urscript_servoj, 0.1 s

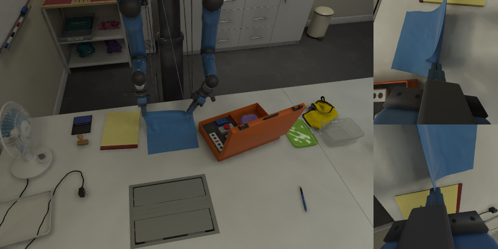R joints 1 -18 129 0 -98 -91, 362 -220 121, 23 0 -97, 97 0 23, 2. L joints -9 -18 117 35 -81 -86, 361 46 96, 19 -60 -78, -97 -1 -23, 2. Torso joints 701. Base. Camera 1445 -150 1182, -67 11 -74, 17 99 0
servoj([0.0193, -0.3213, 2.2592, 0.0051, -1.7045, -1.5925]) # right
rq_move(250) # right
servoj([-0.1497, -0.3200, 2.0387, 0.6114, -1.4090, -1.4973]) # left
rq_move(251) # left
set_torso([0.701])
set_base([0.000, 0.000, 0.0000])

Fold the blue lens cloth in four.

servoj([0.0262, -0.3586, 2.2523, 0.0114, -1.6951, -1.5975]) # right
servoj([-0.1760, -0.3552, 2.0401, 0.5872, -1.3968, -1.4766]) # left
rq_move(255) # left
